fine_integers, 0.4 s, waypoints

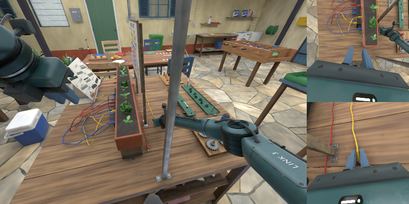R 691 -32 16, 66 25 -70, 35 -94 -1, 13. L 371 218 410, 50 0 -86, -1 -100 0, 25. Base. Head 0 35. Camera 117 0 580, 82 0 -58, 0 -100 0
69051,-3215,1562,-27322,-4901,-11383,1325,37141,21768,40968,-30309,100,-8213,2526,0,0,0,-18,6177

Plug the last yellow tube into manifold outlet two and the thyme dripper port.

55133,-10304,3231,-27270,-5011,-11445,30,37142,21767,40963,-30310,99,-8211,2526,-2,7,-1,-27,6174
